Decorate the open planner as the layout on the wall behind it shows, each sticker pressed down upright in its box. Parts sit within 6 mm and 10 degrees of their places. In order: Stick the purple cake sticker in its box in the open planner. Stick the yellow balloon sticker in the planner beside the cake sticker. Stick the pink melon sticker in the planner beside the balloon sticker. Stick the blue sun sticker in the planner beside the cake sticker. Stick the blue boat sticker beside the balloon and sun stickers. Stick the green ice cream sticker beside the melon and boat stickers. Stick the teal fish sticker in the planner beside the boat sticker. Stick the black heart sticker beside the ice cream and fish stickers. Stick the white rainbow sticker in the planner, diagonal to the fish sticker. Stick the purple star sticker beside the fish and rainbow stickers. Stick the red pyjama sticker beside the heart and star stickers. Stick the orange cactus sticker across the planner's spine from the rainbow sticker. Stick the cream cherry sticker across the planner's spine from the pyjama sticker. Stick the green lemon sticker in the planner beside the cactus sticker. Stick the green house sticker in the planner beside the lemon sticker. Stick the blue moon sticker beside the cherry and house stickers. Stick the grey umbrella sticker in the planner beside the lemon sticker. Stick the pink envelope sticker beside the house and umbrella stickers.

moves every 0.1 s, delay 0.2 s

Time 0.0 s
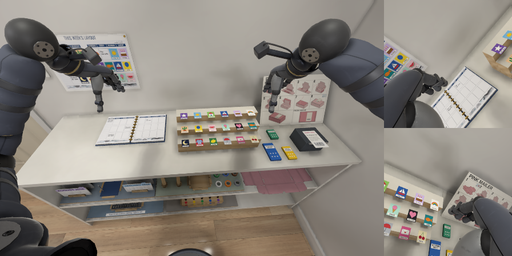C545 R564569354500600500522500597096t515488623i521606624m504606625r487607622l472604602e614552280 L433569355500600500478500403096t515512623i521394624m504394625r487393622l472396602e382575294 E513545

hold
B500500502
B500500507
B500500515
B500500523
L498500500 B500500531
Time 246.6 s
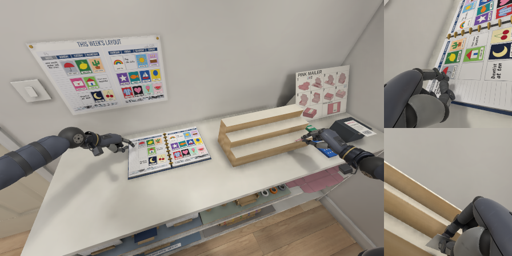C542 R626621367469570564479429567000t515542624i517552625m507544563r490541557l478541552e636557259 L417638359502600503445503417000t533422594i528390621m506459564r490463559l478462554e375573266 E491542

R447483490500501501500
R446486491500502501500
R445489493
R444492494500501501500
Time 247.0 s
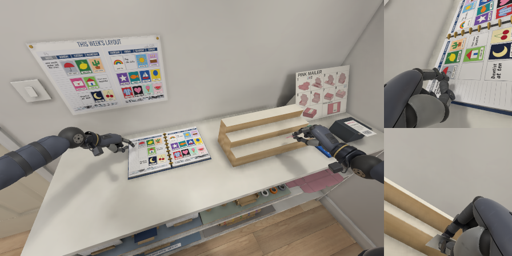C542 R609612363469569565482428567000t515542624i517552625m507545563r490543556l478542551e637551253 L417638359502600503445503417000t533422594i528390621m506459564r490463559l478462554e375573266 E491542

R443494495501500502500
R444496496501501501500
R444498497
R444499497500501501500
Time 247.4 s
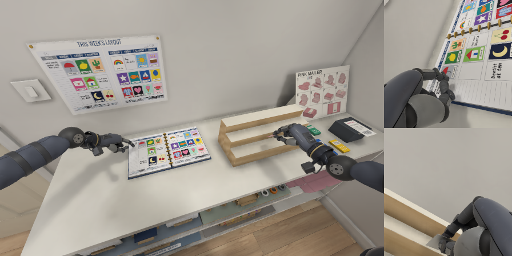C542 R584608360469568566484428567000t515542624i517552625m507545563r490543556l478542551e637552254 L417638359502600503445503417000t533422594i528390621m506459564r490463559l478462554e375573266 E491542

R444500498500501501500
R444502498500501501500
R444503499e483526539
R444503500501501500500
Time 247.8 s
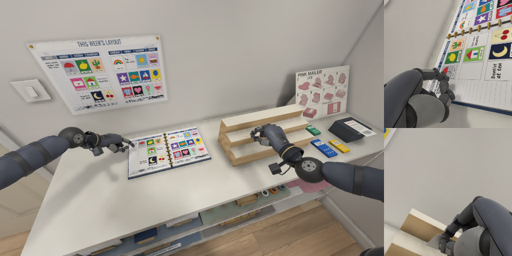C542 R560608359469568567486427567000t515542624i517552625m507545563r490543556l478542551e635560264 L417638359502600503445503417000t533422594i528390621m506459564r490463559l478462554e375573266 E491542

R444504501501502500500
R443506500500502501500
R444506501
R444507501500501501500
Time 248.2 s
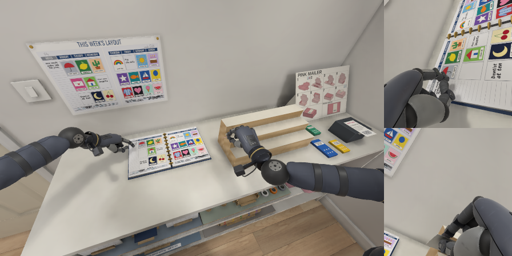C542 R536610358470567568488427567000t515542624i517552625m507545563r490543556l478542551e626573281 L417638359502600503445503417000t533422594i528390621m506459564r490463559l478462554e375573266 E491542

R444509502e454528535
R444510502501501501500e450526531
R445510503501501501500e448524526
R445511503500501501500t503510496
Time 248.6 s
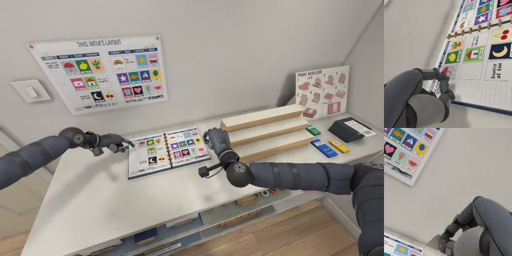C542 R511613359470567568490427567000t515542624i517552625m507545563r490543556l478542551e608586297 L417638359502600503445503417000t533422594i528390621m506459564r490463559l478462554e375573266 E491542

R445512503500501501500
R445513503
R446514504500501501500e445515509
R446514504501501501500e444512506
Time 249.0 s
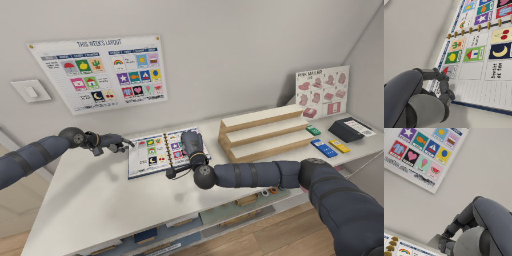C542 R487618360470566569492426567000t515542623i517552625m507545563r490543556l478542551e584597307 L417638359502600503445503417000t533422594i528390621m506459564r490463559l478462554e375573266 E491542

R446515505501501501500e444511501
R447517505500501501500e444510496
R449519505500501501500e444507492
R452521505500501502500e446505489
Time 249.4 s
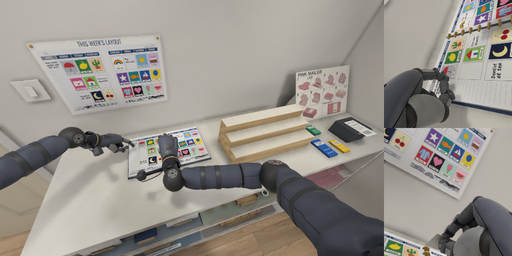C542 R464624362471565570494426567000t515542623i517552625m507545563r490543556l478542551e560602309 L417638359502600503445503417000t533422594i528390621m506459564r490463559l478462554e375573266 E491542

R462521504500501502500e455504488
R474520503500501501500e467504488
R488518502e481503491
R497515500
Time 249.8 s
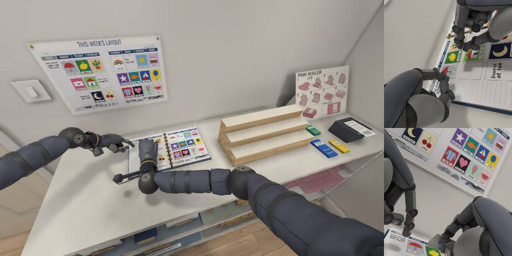C542 R443633365471564571497426567000t515542623i517552625m507545563r490543556l478542551e538605305 L417639359502600503445503417000t533422594i528390621m506459564r490463559l478462554e376573266 E491542

R502513498
R502511496e500509493
R501509497e500510492
R501507497e500508493
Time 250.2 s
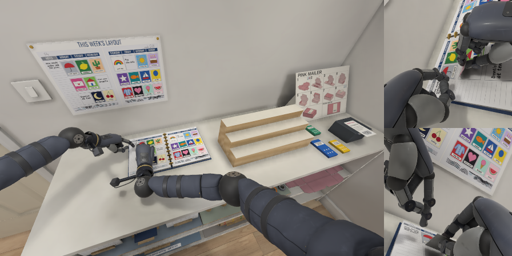C542 R440640365471564571498425567000t515542623i517552625m507545563r490543556l478542551e532607301 L417638359502600503445503417000t533422594i528390621m506459564r490463559l478462554e375573266 E491542

hold
R501501500
hold
hold
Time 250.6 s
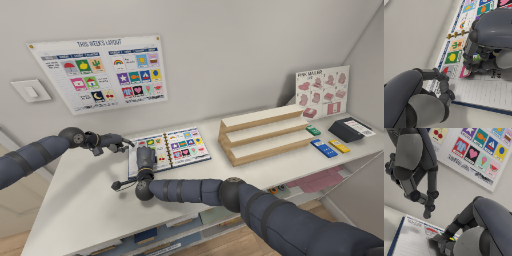C542 R440642363471564571498426567000t515542623i517552625m507545563r490543556l478542551e532610299 L417638359502600503445503417000t533422594i528390621m506459564r490463559l478462554e375573266 E491542

R500500501500501500500 L507502501
L514504502
R499500501 L519507501
R500500502500501500500 L520510500
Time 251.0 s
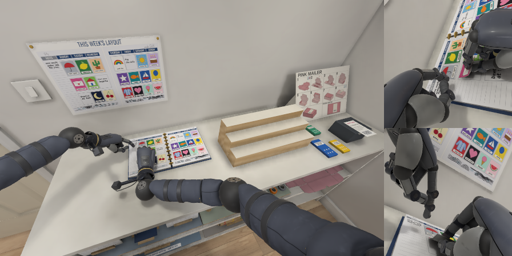C542 R441643364471564571498426567000t515542623i517552625m507545563r490543556l478542551e532610299 L418639359502600503445503417000t533422594i528390621m506459564r490463559l478462554e376573267 E491542

L516512500
L511512500
L504513498
L498515496
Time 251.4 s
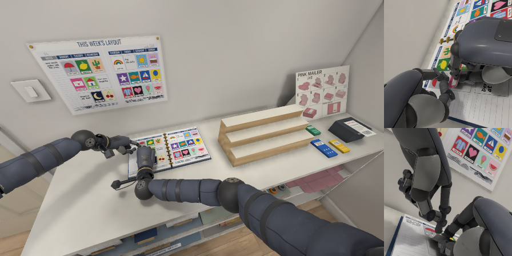C542 R440643364472564571499426567000t515542623i517552625m507545563r490543556l478542551e531609298 L426643360502600503445503417000t533422594i528390621m506459564r490463559l478462554e378576269 E491542

L492516494
L489519493
L490517495
L494514497
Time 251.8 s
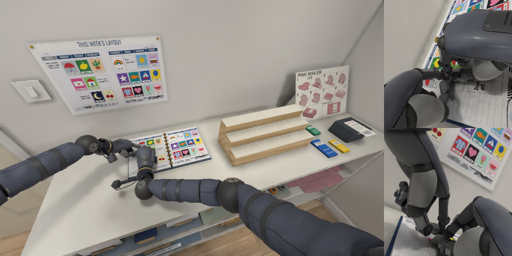C542 R441643365472564571499426567000t515541623i517552625m507545563r490543556l478542551e531609299 L426647359503600505445505417000t533422594i530386620m506459564r490463559l478462554e378578269 E491542

Li496512506
Li495513506
Rt501508497i501492497 Li494515507
Rt500503499i500497499 Li494516507
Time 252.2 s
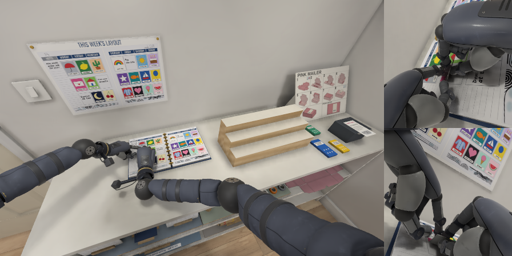C542 R440643365472564571499425567000t516541623i517552625m507545563r490543556l478542551e531609299 L424649359505600507445508417000t533422594i533380616m506459564r490463559l478462554e377579267 E491542

R499500500t500499500i500501500 Li493517507
Rt500498500i500502500 Li493518507
Rt500497500i499504500 Li493519507
Rt500497500i499505500 Li493521507
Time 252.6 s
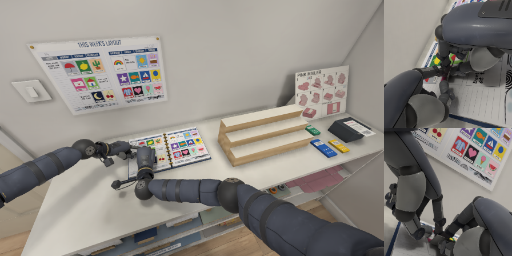C542 R440643365472564571499425567000t515540624i517552625m507545563r490543556l478542551e531609299 L425648359505600507445509417000t533422594i532381617m506459564r490463559l478462554e377579267 E491542

R499501501500500500500t501491500i499510500m500500503r500499502l500499501 Li493522508
Rt500490500m500498507r500498506l501498505 Li493523508
R499501501t500490500i499508501m500497506r500499505l500498504 Li493523507
Rt499490501i499506501m499499506r500499503l501498506 Li493521507
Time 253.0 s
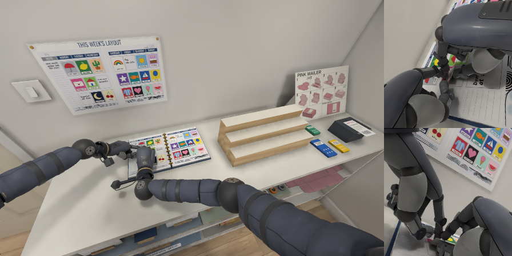C542 R440642365472564572499425566001t515535624i516557625m507545564r490543556l478542551e530609299 L425648359505600507444509417000t533422594i531383618m506459564r490463559l478462554e377579267 E491542

Rt499490501i499502500m499501504r500498504 Li493522507
R499501499t500490501l501500504 Li493523506
R499500499t499490502i500499500m500500502r500499503l500500502 Li493524507
R499500497t499490502 Li493525507
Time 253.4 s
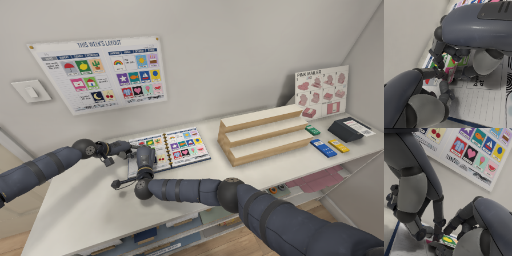C542 R440642365472564572499425566008t515531623i515566626m506543572r490540562l479539557e530609299 L425648359506600507444509417000t533422594i530385619m506459564r490463559l478462554e377579267 E491542

R500499495m500500502r500501501 Li493525506
R501499491m500500501r500501501 Li493526506
R502499489 Li493527506
R503498491 Li494527506
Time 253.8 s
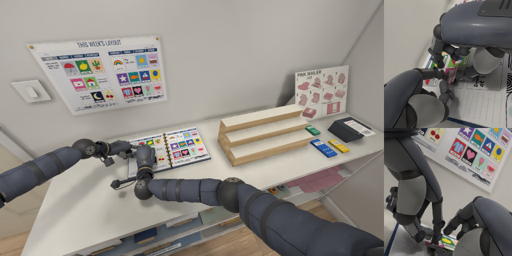C542 R440641364472564572499425566012t515527624i515565626m506543574r490540565l478539559e531609299 L425648359506600508444510418000t533422594i529386620m506459564r490463559l478462554e377579267 E491542

R503496492t500493500i500504500 L493514497i494528506
R506493494t500489499i500513500 L497507500e503494508
R513490498t501485499i500520500 L503498503i494528506
R526486502t501481500i500525500 L505492501i496526505
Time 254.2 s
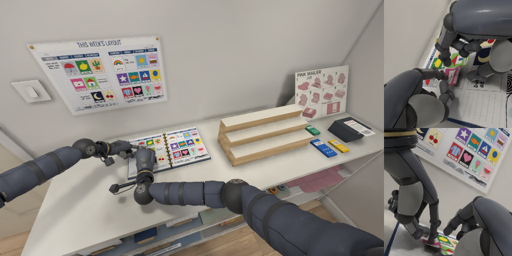C542 R442639359472564572499425566019t514520625i515565626m506543574r490540566l478539559e534611299 L425648359506600508444509417000t533422594i528388620m506459564r490463559l478462554e377579267 E491542

R538483504t500479500i500522500e542496512 L505489497i497522502
R546482505t500482499i500517499e548493512 L504493493i499507501
R550483505t500489498i500512498e551492508 L504500491i501489499
R552484507e552491504 L500510491i503477497
